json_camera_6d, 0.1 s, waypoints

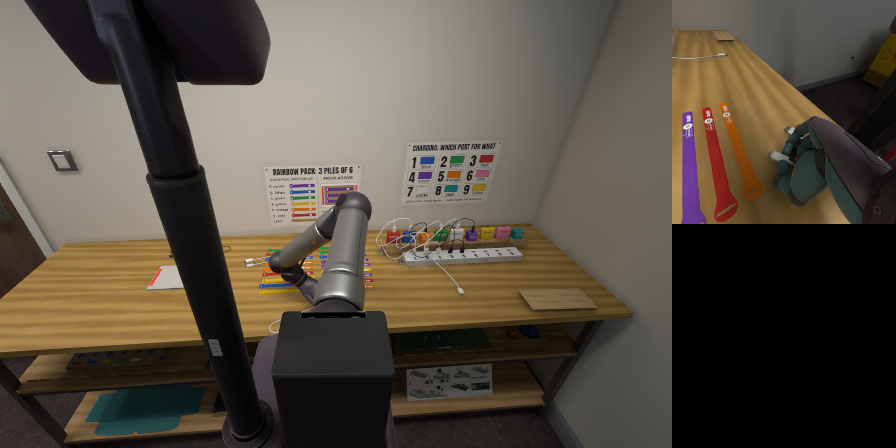R -25 274 1135, 35 55 75, 71 37 -60, 2, tips 18 35 106, 18 58 108, 7 45 63, -10 43 56, -22 41 51. Base. Camera 823, 0 -85 -52
{"arm": {"position": [-0.025, 0.274, 1.135], "rotation": [0.612, -0.746, 0.261, 0.707, 0.369, -0.604], "gripper": 0.002, "thumb": [0.018, 0.035, 0.106], "index": [0.018, 0.058, 0.108], "middle": [0.007, 0.045, 0.063], "ring": [-0.010, 0.043, 0.056], "little": [-0.022, 0.041, 0.051]}, "base": [0.000, 0.000, 0.000]}

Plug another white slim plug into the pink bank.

{"arm": {"position": [-0.025, 0.274, 1.135], "rotation": [0.605, -0.749, 0.268, 0.710, 0.356, -0.608], "gripper": 0.000, "thumb": [0.018, 0.039, 0.104], "index": [0.019, 0.053, 0.106], "middle": [0.007, 0.043, 0.063], "ring": [-0.011, 0.043, 0.055], "little": [-0.021, 0.041, 0.051]}, "base": [0.000, 0.000, 0.000]}
